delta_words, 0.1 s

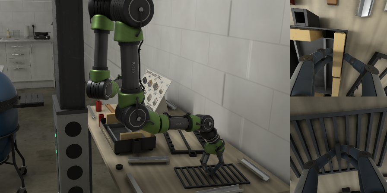R 307 700 1326, -7 100 -1, -98 -7 -18, 8, tips 0 -14 145, 12 11 147, -12 12 146. L -40 627 1859, -5 100 -1, 95 5 31, 26, tips 0 21 144, 12 -22 146, -12 -22 146. Base. Camera 728, 1 26 96, 100 -2 0

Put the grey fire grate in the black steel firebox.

R right 0 close 8t500533479i500476486m500474486 L right 0 open 6t500504502i500497501m500497501 B500500500
